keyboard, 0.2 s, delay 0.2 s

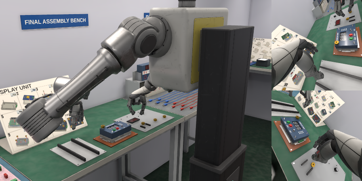R 7 527 1382, 0 100 0, -97 0 24, 24, tips 15 30 134, 26 71 136, 6 71 135, -11 44 71. L -274 509 1204, 0 100 0, -3 0 -100, 84, tips 11 -1 133, 26 -101 135, 7 -101 135, -11 -43 71. Base. Camera 1418, 0 28 96, 100 0 0

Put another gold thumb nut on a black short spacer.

R> d34 f9 w27 q6
